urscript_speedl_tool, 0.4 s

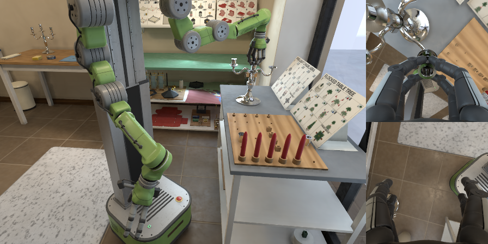R -180 667 512, -38 92 -13, -14 8 99, 126, tips 18 -74 147, 18 74 147, -18 74 147, -18 -74 147. L 436 350 1343, -1 100 5, 52 4 -85, 2, tips 19 10 146, 18 -8 147, -18 -11 145, -18 12 146. Base. Camera 1379, 0 49 87, 100 1 0

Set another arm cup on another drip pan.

speedl(in_tool([0.000, 0.000, 0.000, 0.00, 0.00, 0.00]), a=5) # right
rq_move(0) # right
set_thumb([0.000, 0.000, 0.000]) # right
set_index([0.000, 0.000, 0.000]) # right
set_middle([0.000, 0.000, 0.000]) # right
set_ring([0.000, 0.000, 0.000]) # right
speedl(in_tool([-0.001, -0.001, 0.016, 0.00, 0.00, 0.00]), a=5) # left
rq_move(255) # left
set_thumb([0.000, 0.000, 0.000]) # left
set_index([0.000, 0.000, 0.000]) # left
set_middle([0.000, 0.000, 0.000]) # left
set_ring([0.000, 0.000, 0.000]) # left
set_base([0.000, 0.000, 0.000])
